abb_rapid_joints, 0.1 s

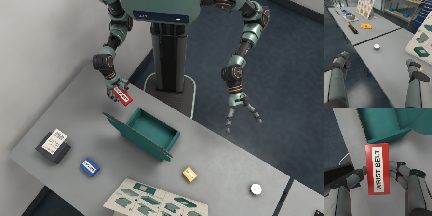R joints -18 -2 131 11 -102 42, 342 -182 163, 17 21 -96, 77 -64 0, 44, tips 0 -31 145, 12 30 146, -12 30 146. L joints -31 36 127 -21 -53 156, 448 412 231, 79 36 -50, 44 -90 5, 126, tips 0 75 145, 12 -74 147, -12 -74 147. Torso joints 880. Base. Camera 890 147 1390, -38 -9 -92, -15 99 -3
T_ROB_R: MoveAbsJ [-18.3,-2.3,130.8,10.6,-102.3,41.9], vmax, fine, tool0;
T_ROB_R: g_MoveTo 44.1;
T_ROB_R: Set_thumb [0.0,-31.0,145.1];
T_ROB_R: Set_index [11.5,30.2,146.3];
T_ROB_R: Set_middle [-11.5,30.2,146.3];
T_ROB_L: MoveAbsJ [-30.9,35.5,127.2,-20.7,-52.9,156.1], vmax, fine, tool0;
T_ROB_L: g_MoveTo 126.1;
T_ROB_L: Set_thumb [0.0,75.2,145.4];
T_ROB_L: Set_index [11.5,-74.1,146.5];
T_ROB_L: Set_middle [-11.5,-74.1,146.5];
Set_torso [880.0];
Set_base [0.0,0.0,0.0];

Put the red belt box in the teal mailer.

T_ROB_R: MoveAbsJ [-18.6,-2.4,131.2,10.6,-102.2,41.9], vmax, fine, tool0;
T_ROB_R: g_MoveTo 29.4;
T_ROB_R: Set_thumb [0.0,-14.8,140.2];
T_ROB_R: Set_index [11.5,16.6,143.3];
T_ROB_R: Set_middle [-11.5,16.6,143.3];
T_ROB_L: MoveAbsJ [-31.3,35.8,127.5,-21.0,-52.9,156.6], vmax, fine, tool0;
Set_base [31.5,19.4,6.0];
